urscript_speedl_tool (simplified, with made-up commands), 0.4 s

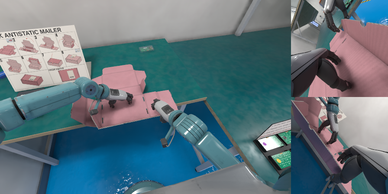R 59 504 300, -9 94 33, -47 -33 82, 49, tips 15 15 124, 21 79 126, 4 79 125. L -125 530 375, -5 98 20, -95 2 -32, 72, tips 15 -2 124, 21 -89 125, 4 -89 125. Base. Head -14 52. Camera 547, 0 78 62, 100 0 0

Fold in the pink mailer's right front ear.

right: speedl(in_tool([-0.021, 0.051, -0.008, 0.06, 0.01, 0.00]), a=5)
right: rq_move(123)
right: set_thumb([0.000, 0.000, 0.000])
right: set_index([0.000, 0.000, 0.000])
right: set_middle([0.000, 0.000, 0.000])
left: speedl(in_tool([0.000, 0.000, 0.000, 0.00, 0.00, 0.00]), a=5)
left: rq_move(74)
left: set_thumb([0.000, 0.003, -0.001])
left: set_index([0.000, 0.000, 0.000])
left: set_middle([0.000, 0.000, 0.000])
set_base([0.000, 0.000, 0.000])
set_head([0.00, 0.00])
